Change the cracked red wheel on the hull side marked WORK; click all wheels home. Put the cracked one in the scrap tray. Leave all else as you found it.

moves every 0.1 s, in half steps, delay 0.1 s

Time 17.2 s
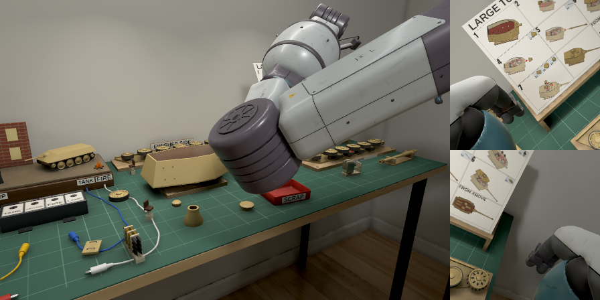C516 R680526528500600500463500593119t521486652i530630654m506630655e791513467 L557531473500600499537500407119t521513652i530370654m506370654e515529361

hold
Le490484496
Le475458491
Le465440489
L500498500e464436487
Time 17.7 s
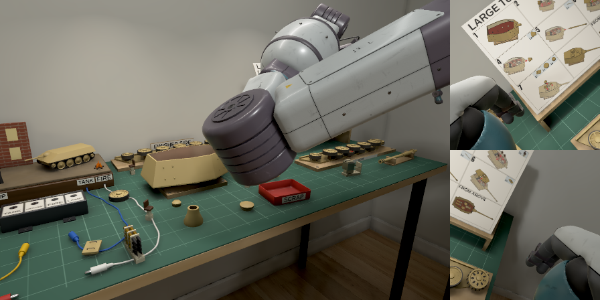C516 R680526528500600500463500593119t521486652i530630654m506630655e791513467 L557532473499600499538500407119t521513652i530370654m506370654e512525361

Le467436488
Le470438491
Le475440491
Le477442492
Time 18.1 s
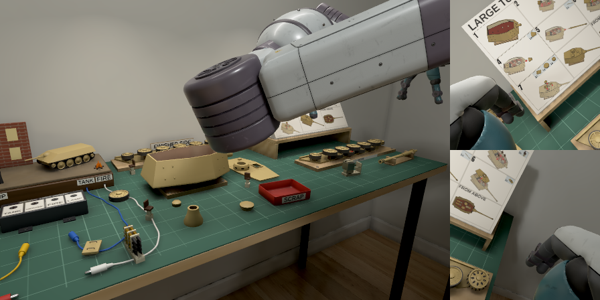C516 R680526528500600500463500593119t521486652i530630654m506630655e791513467 L557532473499600499538499407119t521513652i530370654m506370654e505512359

Le480442493
Le482448494
Le482446494
Le486450497
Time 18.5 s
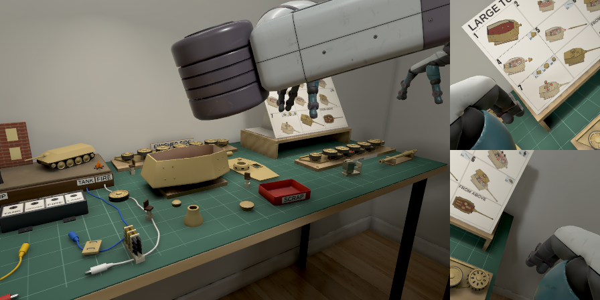C516 R680526528500600500463500593119t521486652i530630654m506630655e791513467 L557532473500600499538499407119t521513652i530370654m506370654e501501358

Le488454498
Le490456498
L501498502e489452500
Le491456499
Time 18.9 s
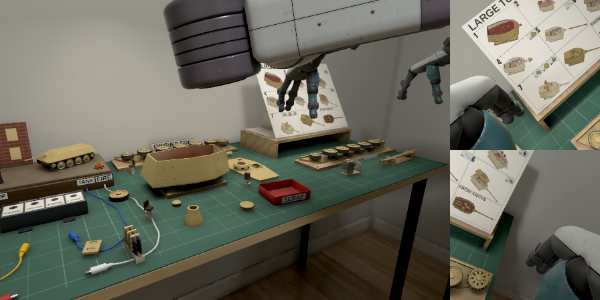C516 R680526528500600500463500593119t521486652i530630654m506630655e791513467 L557532473500600499538499407119t521513652i530370654m506370654e499491357

Le494462500
Le494460500
hold
hold
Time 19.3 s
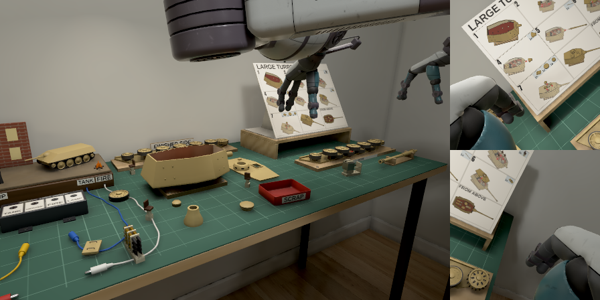C516 R680526528500600500463500593119t521486652i530630654m506630655e791513467 L557532473500600499538499407119t521513652i530370654m506370654e497483357

hold
hold
L515506509501498502500t500498501i500502501m500503500e503500523
L535510522501494502500t500494501i500506501m500506500
L564518540500492500500t500491501i500509501m500509500
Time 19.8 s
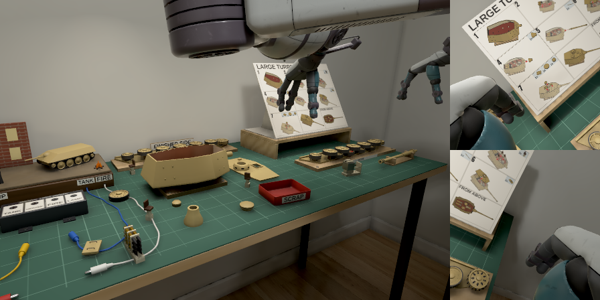C516 R680526528500600500463500593119t521486652i530630654m506630655e791513467 L558532474500600499538500408119t521513652i530371654m506370654e497481358

L584526552500492500500t500490501i500510500m500510500
L598528559500492500500t500490500i500510500m500511500e534542629
L601528560500490500500t500489500i500510500m500511500e544540633
L601532560500488500500t500489500i500510500m500511500e554540631
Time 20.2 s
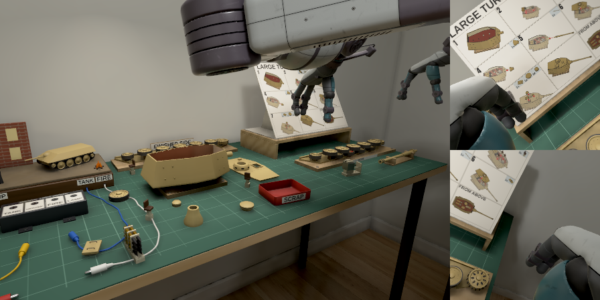C516 R680526528501600500463500593119t521486652i530630654m506630655e791513467 L573536483500600500544500410098t522501654i530384655m506382654e502489380

L601534560501490502500t500489500i500510500m500511500e562542624
L595544558501490502500t500489500i500511500m500511500e566544611
L589550554500490500500t500490500i500509500m500505500e566546596
L570556543502492499500t500490499i500507499m500504499e557542569
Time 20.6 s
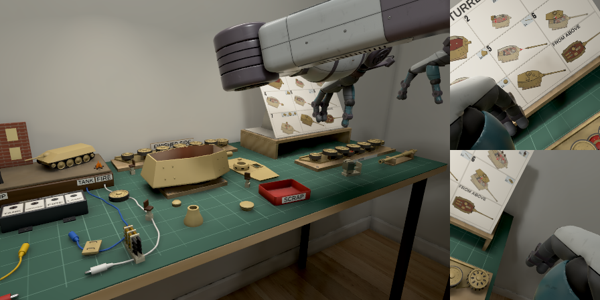C516 R680526528501600500463500593119t521486652i530630654m506630655e791513467 L593544496500600499551500414071t522488653i530397655m506396654e514497405

L549558529502494499500t500502500i500501500m500501500
L526548515t500502500i500501500m500504500
L516534506t500496500i500503500m500501500
L506516504t501476497i500515498m500506499
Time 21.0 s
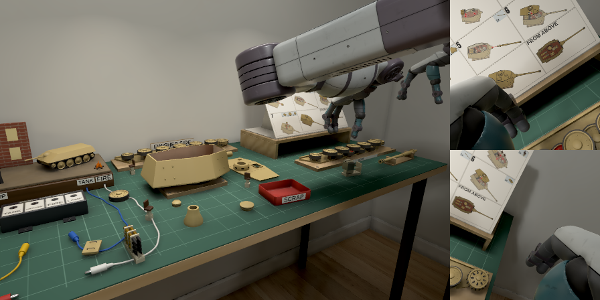C516 R680526528500600500463500593119t521486652i530630654m506630655e791513467 L605555503500600499555499416062t522484653i530402655m506400654e524505416

Lt500499500i500499500m500501500
Li500496500
Li500492501
L499502498t500504500i500498500m500501500
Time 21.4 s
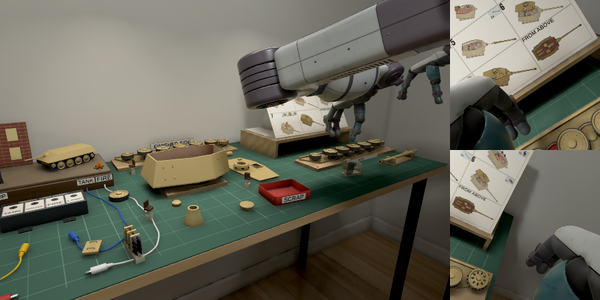C516 R680526528500600500463500593119t521486652i530630654m506630655e791513467 L606557503500600500555500416052t522476653i530405654m506403654e525506416

L498516496t500504500i500497500m500497500
L496530495i500497500
L497546497e501516491
L497550499e503516492
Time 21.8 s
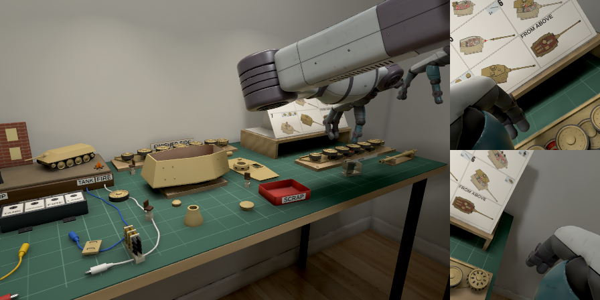C516 R680526528500600500463500593119t521486652i530630654m506630655e791513467 L605560502500600500554500416061t521483653i530401654m506401654e525508415

L499544498e504516494
L500528500
L502516499
hold
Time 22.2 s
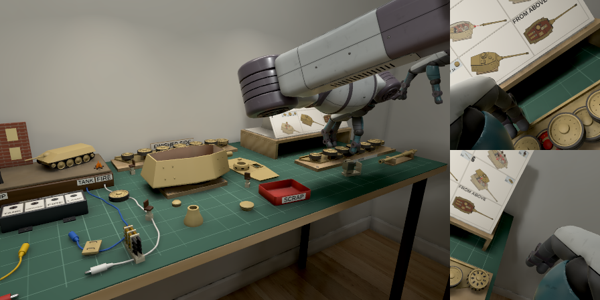C516 R680526528500600500463500593119t521486652i530630654m506630655e791513467 L605569502500600500554500416063t521484653i530400654m506400654e525511414

L500500500
hold
Lt500497500i500502500m500501500
L500502500t500494500i500505500m500505500
Lt500491500i500508500m500508500
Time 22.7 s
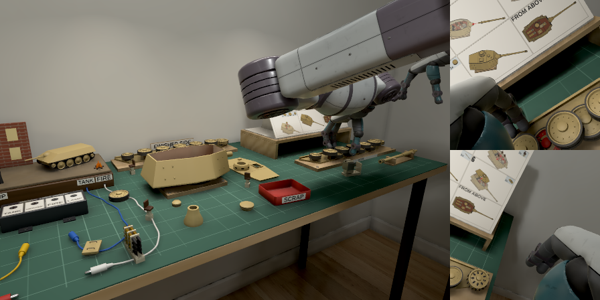C516 R680526528500600500463500593119t521486652i530630654m506630655e791513467 L605569502500600500554500416061t521482653i530401654m506400654e525511414

Lt500489500i500510500m500510500
Lt500490500i500511500m500511500
Lt500501500i500503500m500503500
Lt501492498i500505499
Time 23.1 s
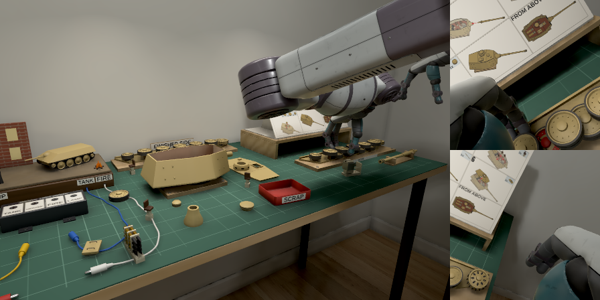C516 R680526528500600500463500593119t521486652i530630654m506630655e791513467 L605569502500600500555500416045t521475654i530411655m506411655e525512414

Lt502480495i500511497m500502498
Lt502471493i500516496m500506498
Lt502473493m500506498
Lt502471493i499519496m500509498
L498492501i499519495
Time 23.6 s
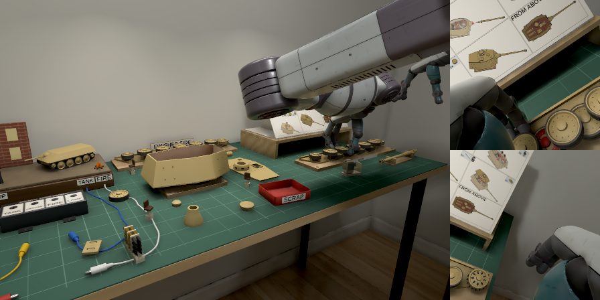C516 R680526528500600500463500593119t521486652i530630654m506630655e791513467 L605570502500600500555500416042t522473653i530411654m506411654e525512414

L498484501
L498478501
L500468500
L500468500
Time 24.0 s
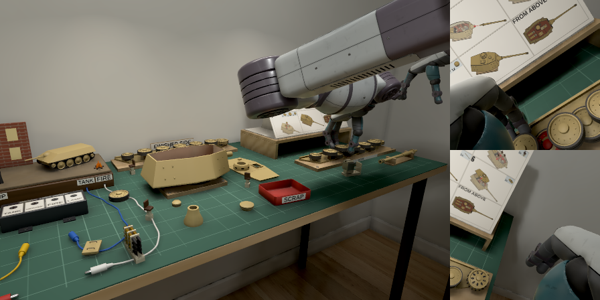C516 R680526528500600500463500593119t521486652i530630654m506630655e791513467 L605567502500600500555500416041t521473653i530412654m505412654e525511414

L499472498
L491474493e490482498
L480478482e480480484
L460486460e465482458
